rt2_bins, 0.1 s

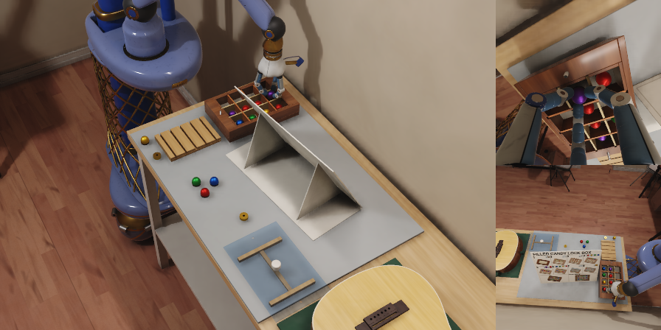R 446 270 75, 0 0 -100, 57 -82 0, 20, tips 0 -17 147, 17 9 146, -16 9 146. Base. Camera 1756 -648 1441, -57 36 -73, 53 85 0

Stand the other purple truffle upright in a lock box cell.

0 128 128 128 128 128 128 219 128 127 128 129 129 128 127 128 128 128 128 128
